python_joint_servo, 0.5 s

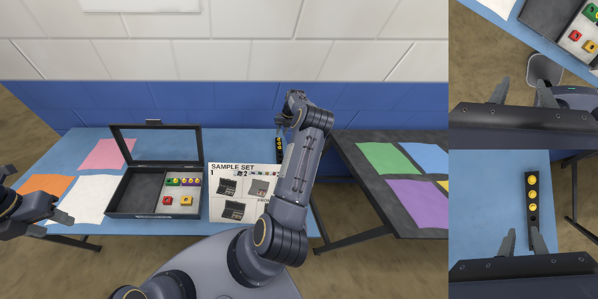R joints 35 45 -8 47 -10 75 -5, 496 -596 160, 0 1 -100, -55 -84 -1, 28. L joints 16 -9 10 107 -18 80 -3, 316 321 331, 0 0 -100, 1 -100 0, 50. Torso joints 589. Base. Head -24 49. Camera 44 -33 750, 60 -27 -75, -41 -91 0
right.servo_j([0.605, 0.791, -0.137, 0.826, -0.171, 1.312, -0.087])
right.gripper.move(0.028)
left.servo_j([0.285, -0.164, 0.167, 1.870, -0.322, 1.398, -0.060])
left.gripper.move(0.050)
torso.move(0.589)
base.move(0.000, 0.000, 0.000)
head.move(-0.420, 0.852)

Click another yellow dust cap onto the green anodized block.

right.servo_j([0.699, 0.953, -0.130, 0.725, -0.149, 1.224, -0.145])
